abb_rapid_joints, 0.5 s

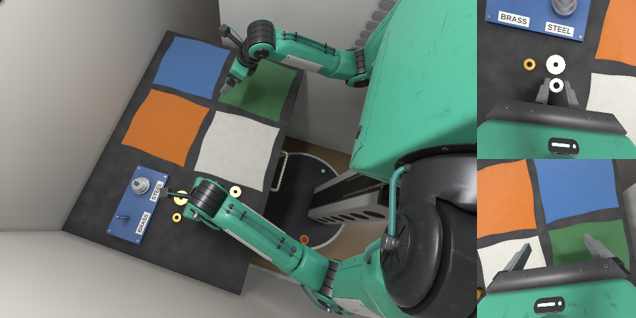R joints -2 10 -21 122 0 -92 23, 476 -165 949, 43 1 -90, 1 -100 -1, 110. L joints -12 11 -8 119 4 -84 15, 444 253 886, 38 1 -92, 5 -100 1, 26. Torso joints 827. Base. Camera 276 290 1606, 10 -28 -96, -94 -35 0
T_ROB_R: MoveAbsJ [-1.8,10.3,-21.0,121.9,-0.4,-92.3,23.1], vmax, fine, tool0;
T_ROB_R: g_MoveTo 110.0;
T_ROB_L: MoveAbsJ [-11.8,11.3,-7.6,119.1,4.4,-83.6,15.0], vmax, fine, tool0;
T_ROB_L: g_MoveTo 26.4;
Set_torso [827.4];
Set_base [0.0,0.0,0.0];

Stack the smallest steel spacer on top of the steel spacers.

T_ROB_R: MoveAbsJ [-1.9,10.3,-21.0,122.0,-0.4,-92.3,23.1], vmax, fine, tool0;
T_ROB_L: MoveAbsJ [3.5,10.2,-6.7,110.8,6.0,-90.7,14.7], vmax, fine, tool0;
T_ROB_L: g_MoveTo 0.0;
